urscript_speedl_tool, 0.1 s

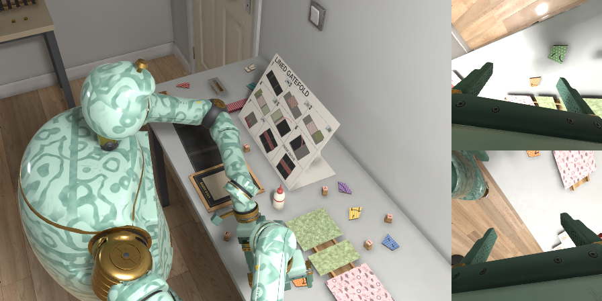R 141 998 512, 20 98 4, 97 -20 14, 110. L 93 1140 690, 22 91 -36, 20 32 93, 110. Base. Camera 1270, 1 73 69, 100 -1 0

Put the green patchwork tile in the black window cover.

speedl(in_tool([0.000, 0.000, 0.000, 0.00, 0.00, 0.00]), a=5) # right
rq_move(0) # right
speedl(in_tool([-0.017, 0.062, 0.040, -0.49, -0.08, -0.04]), a=5) # left
rq_move(0) # left
set_base([0.000, 0.000, 0.00])
